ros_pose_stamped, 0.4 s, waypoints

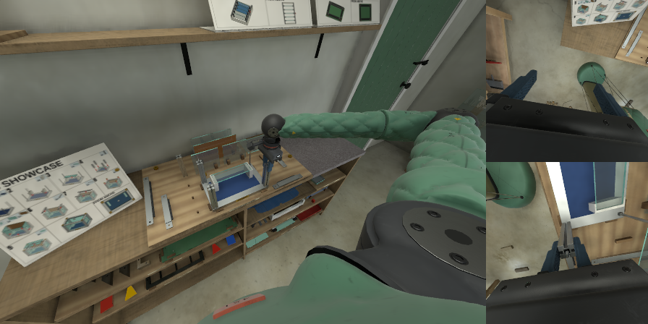R 543 -371 1018, 0 0 -100, 100 0 0, 26. L 496 601 1435, 0 0 -100, 0 -100 0, 110. Base. Head -27 43. Camera 132 -37 1539, 65 -33 -69, -45 -89 0
right_pose: {position: {x: 0.5434, y: -0.3710, z: 1.0176}, orientation: {x: 0.706, y: 0.708, z: 0.000, w: 0.000}}
right_gripper: {position: 0.0259}
left_pose: {position: {x: 0.4955, y: 0.6010, z: 1.4346}, orientation: {x: 1.000, y: 0.000, z: -0.001, w: 0.001}}
left_gripper: {position: 0.1100}
base: {forward: 0.0000, left: 0.0000, turn_left: 0.000}
head: {pan: -0.470, tilt: 0.756}

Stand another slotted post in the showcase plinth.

right_pose: {position: {x: 0.5430, y: -0.3711, z: 1.0111}, orientation: {x: 0.706, y: 0.708, z: 0.002, w: -0.001}}
right_gripper: {position: 0.0000}
left_pose: {position: {x: 0.4954, y: 0.6012, z: 1.4344}, orientation: {x: 1.000, y: 0.000, z: -0.001, w: 0.001}}
head: {pan: -0.467, tilt: 0.755}
